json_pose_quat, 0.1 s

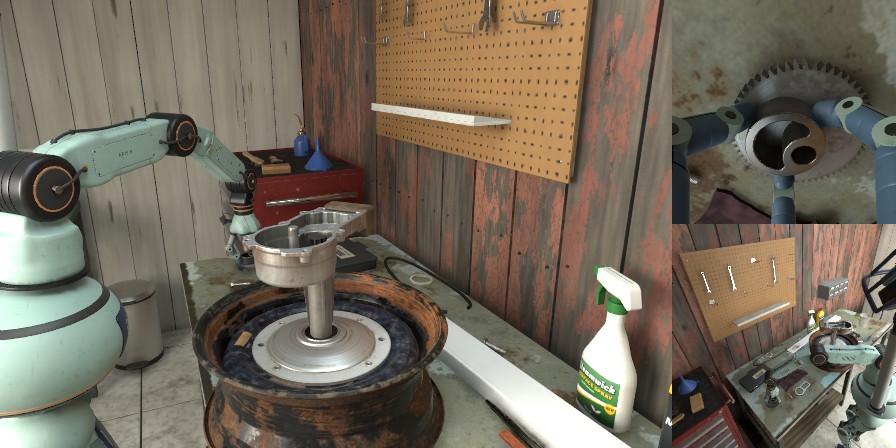R 513 428 39, 0 0 -100, 100 1 0, 48, tips 0 -30 145, 27 16 146, -29 17 146. Base. Camera 53 -1032 610, 45 84 -30, 88 -48 -3
{"arm": {"position": [0.513, 0.428, 0.039], "rotation": [0.000, 0.703, 0.711, 0.003], "gripper": 0.048, "thumb": [0.000, -0.030, 0.145], "index": [0.027, 0.016, 0.146], "middle": [-0.029, 0.017, 0.146]}, "base": [0.000, 0.000, 0.000]}

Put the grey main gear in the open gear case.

{"arm": {"position": [0.512, 0.431, 0.039], "rotation": [-0.003, 0.765, 0.644, 0.000], "gripper": 0.033, "thumb": [0.000, 0.000, 0.130], "index": [-0.012, -0.004, 0.121], "middle": [0.008, -0.006, 0.122]}}
